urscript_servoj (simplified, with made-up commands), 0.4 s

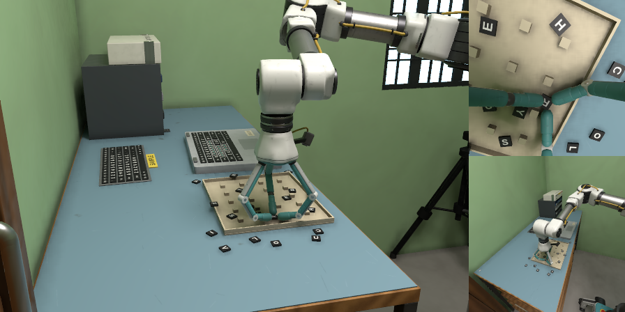R joints 108 28 -110 110 95 -73 -4, 561 -39 -12, 0 0 -100, 11 99 0, 13, tips 0 -11 167, 12 6 167, -12 7 167. Torso joints 281. Base. Camera 796 733 415, -19 -93 -33, -98 20 0
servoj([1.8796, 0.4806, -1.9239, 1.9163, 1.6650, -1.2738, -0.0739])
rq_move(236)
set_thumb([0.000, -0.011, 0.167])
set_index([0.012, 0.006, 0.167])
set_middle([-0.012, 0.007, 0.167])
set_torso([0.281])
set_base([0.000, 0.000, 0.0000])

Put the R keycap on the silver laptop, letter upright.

servoj([1.9406, 0.6268, -1.9217, 1.9500, 1.7090, -1.3189, -0.2095])
rq_move(255)
set_thumb([0.000, -0.009, 0.166])
set_index([0.008, 0.004, 0.165])
set_middle([-0.009, 0.005, 0.165])
set_base([0.000, 0.000, -0.0001])
